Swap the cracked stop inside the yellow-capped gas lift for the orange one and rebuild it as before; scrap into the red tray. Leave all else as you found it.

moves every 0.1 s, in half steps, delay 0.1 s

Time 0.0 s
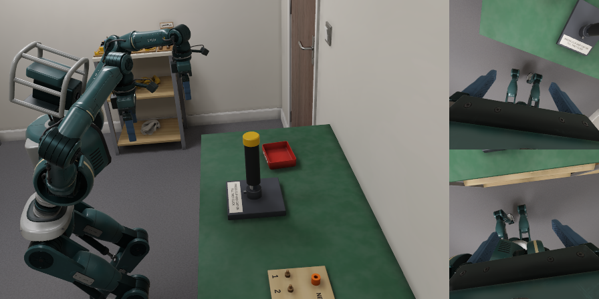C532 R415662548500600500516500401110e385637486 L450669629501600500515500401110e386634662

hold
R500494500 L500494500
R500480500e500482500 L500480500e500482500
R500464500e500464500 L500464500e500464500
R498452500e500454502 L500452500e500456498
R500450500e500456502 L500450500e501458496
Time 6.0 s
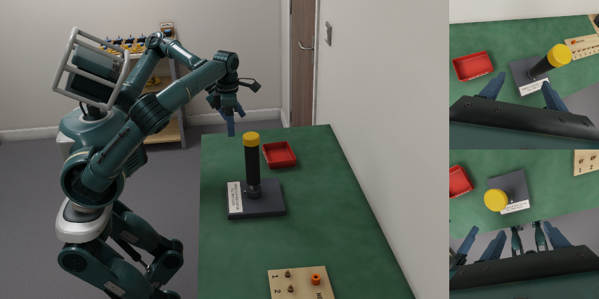C532 R492670555499600500502500400078e444625498 L497686598554575462451491413076e422640678

R563532555 L502548502489520471500e490572543
R549526544 L501556492487520471500e495558528
R535518531 L501566482489520473500e505554519
R519508516 L501574460494516480500
L505578440496510487500
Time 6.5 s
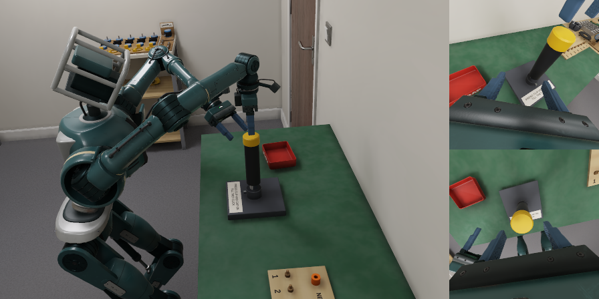C532 R506678569499600500502500400078e452635518 L497701597562555444434498425076e421657688

L508576426
L509572429
L509556441
L506540458
L502520478
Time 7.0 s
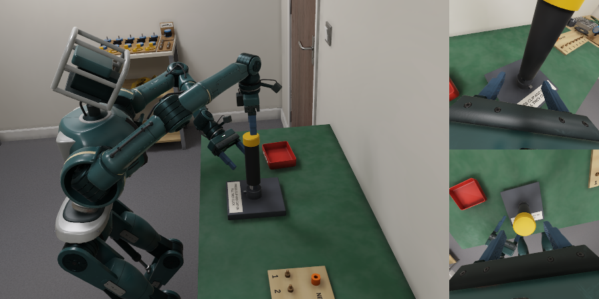C532 R507679569500600500502500400078e453636519 L499720579562550440431500428076e439673680

hold
hold
L500500500
R500502502 L502500498
R496516501 L515498486
R492534500 L528494473
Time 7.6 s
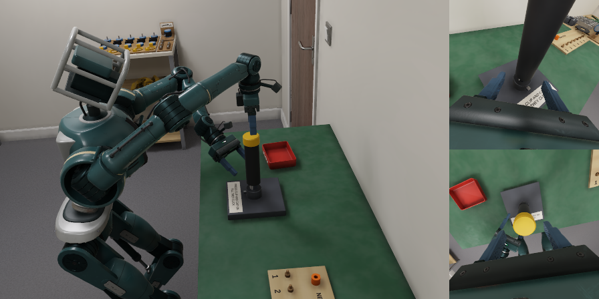C532 R507679569500600500502500400078e453636519 L500723576563550441431500427076e441676678

R494544499 L535494464
R496544499502500500500 L536494462
R498540500 L533492467
R500532500 L528494473
R500520500 L517496483e514492480
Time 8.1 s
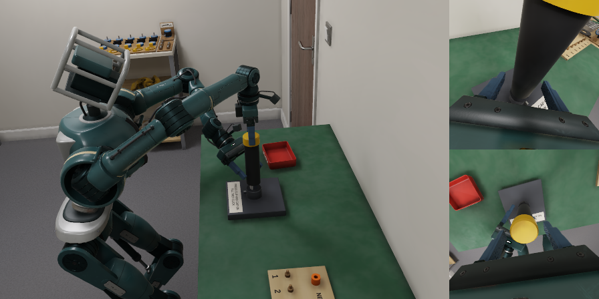C532 R506689570500600501502501400078e454637514 L508721568563550441431500428076e449674669

Le506494491
hold
hold
hold
hold
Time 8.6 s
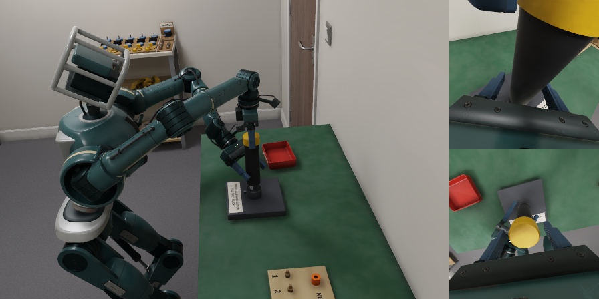C532 R506692570500600501502501400078e455638513 L510721565563550441431500427076e451673666

hold
L500500502
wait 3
R500500500500500500460 L500500500500500500460
R500500500500500500460 L500500500500500500460
R500500500500500500460 L500500500500500500460
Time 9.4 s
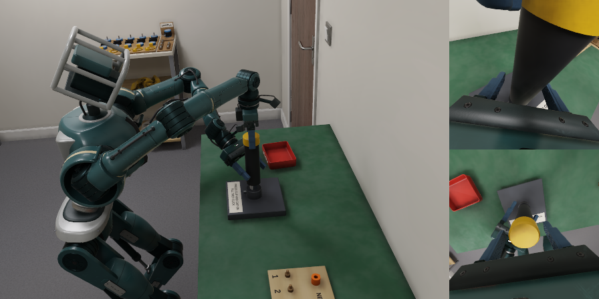C532 R506692570500600501502501400073e455638513 L510721566563550440431500428076e451673666

R500500500500500500460 L500500500500500500460
R500500500500500500460 L500500500500500500460
R498500500500500502490 L502500502500500500460
R498500500500500502490 L502500502500500500490
R498500500500500500490 L502500502500500500490
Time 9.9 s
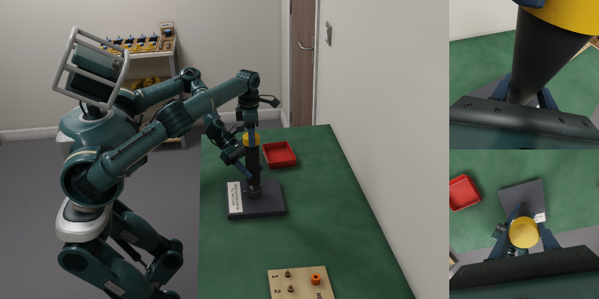C532 R506692570500600501502501400055e455638513 L510721566562550440431500428050e451673666

R500498500 L502502502500500500490
R500496500 L502506502
R500492500
R500488500 L502508502
R500486500
R500482500
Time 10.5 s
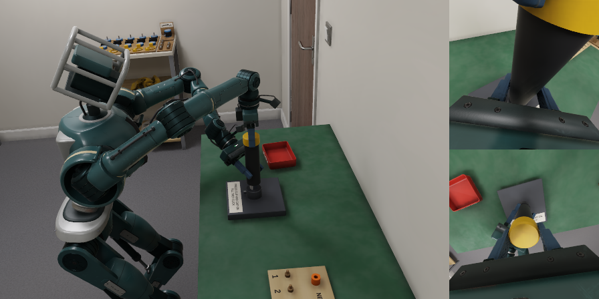C532 R506691570500600501502501400055e455638513 L510721566562550440431500428050e451673666

R500492502 L502508502500498500500
R502496502
R500496500
hold
hold
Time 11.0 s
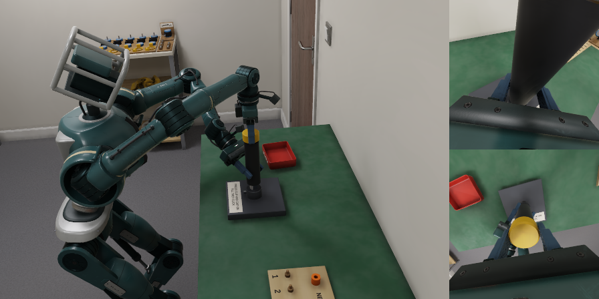C532 R505688570500600501502501400055e455637514 L510721566563550440431501428050e451674666

hold
hold
hold
R502502500
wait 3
R500480502 L502504502500500502526
R500460498e487488514 L502502502
R497458481 L502500500
R491468460
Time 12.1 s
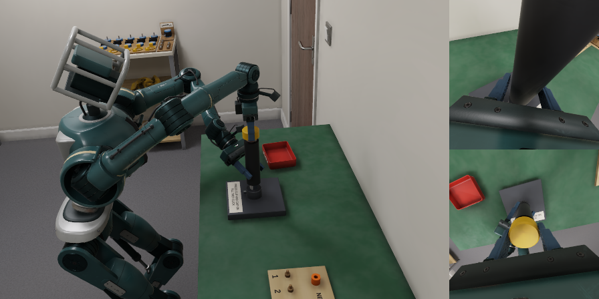C532 R506684570499600501502501400055e453636515 L510721566563550440431500428060e451674667

R487482430 L498498498
R484496410500500502500
R482510401
R482524403e477492408
R484546413e481500419
